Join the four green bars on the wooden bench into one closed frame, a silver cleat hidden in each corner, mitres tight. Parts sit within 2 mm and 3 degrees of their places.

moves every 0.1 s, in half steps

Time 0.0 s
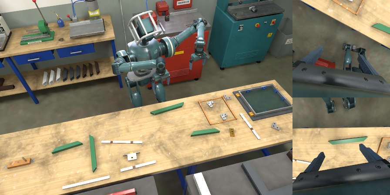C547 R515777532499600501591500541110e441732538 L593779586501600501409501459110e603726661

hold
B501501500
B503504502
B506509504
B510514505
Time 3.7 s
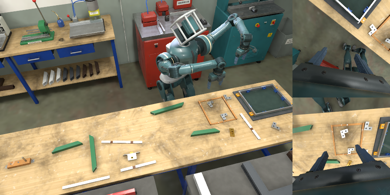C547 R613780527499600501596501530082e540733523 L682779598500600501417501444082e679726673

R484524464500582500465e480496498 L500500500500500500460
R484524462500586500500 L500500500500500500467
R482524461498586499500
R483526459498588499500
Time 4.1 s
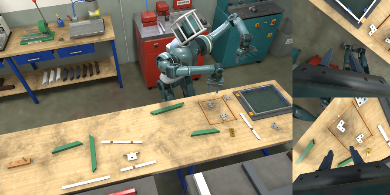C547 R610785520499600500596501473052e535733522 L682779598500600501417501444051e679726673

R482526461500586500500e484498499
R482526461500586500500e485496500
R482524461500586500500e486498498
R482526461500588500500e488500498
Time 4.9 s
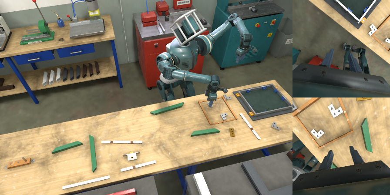C547 R601797502500600501488501401052e530733521 L682779598500600501417501444045e679726673

R482526461500586500500e498498501
R482526461500588500500e497506497
R482524461500588500500e493518489
R482526461500586500500e495520488
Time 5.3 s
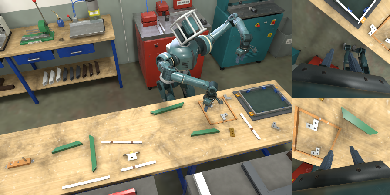C547 R597803493500600501430500429052e528735520 L682779598501600501417501444045e679726673

R483526459498586499500e493524488
R484526462500588500500
R482526461500586500500e495524490
R482526461500586500500e495524490
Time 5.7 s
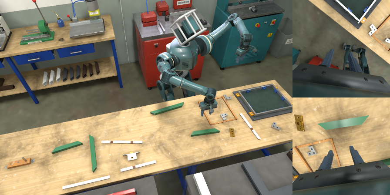C547 R593809485500600501401500488052e527740518 L682779598500600501417501444045e679726673

R482526461500588500500e498518493
R482526461500588500500e498524491
R482526461500588500500e498526491
R482526461500588500500
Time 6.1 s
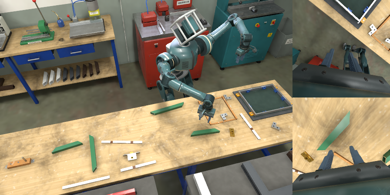C547 R590814477500600501411500545052e527746516 L682779598500600501417501444045e679726673

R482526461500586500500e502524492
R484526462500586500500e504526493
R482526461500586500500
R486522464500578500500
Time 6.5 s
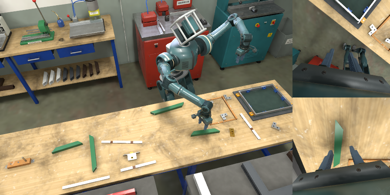C547 R586820469500600501457499590052e528750514 L682779598500600501417501444045e679726673

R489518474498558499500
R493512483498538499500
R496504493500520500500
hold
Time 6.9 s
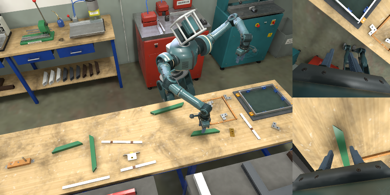C547 R584822464500600500488500599052e529752514 L682779598501600501417501444045e679726673

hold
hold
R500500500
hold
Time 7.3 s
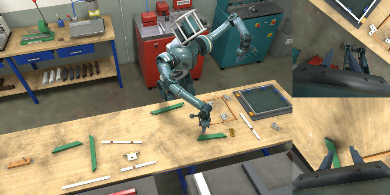C547 R584822464500600500488500599052e530752514 L682779598500600501417501444045e679726673

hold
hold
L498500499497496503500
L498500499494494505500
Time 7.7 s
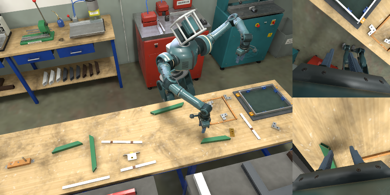C547 R584822464500600500488500599052e530752514 L682779598499600499418499442045e679726674

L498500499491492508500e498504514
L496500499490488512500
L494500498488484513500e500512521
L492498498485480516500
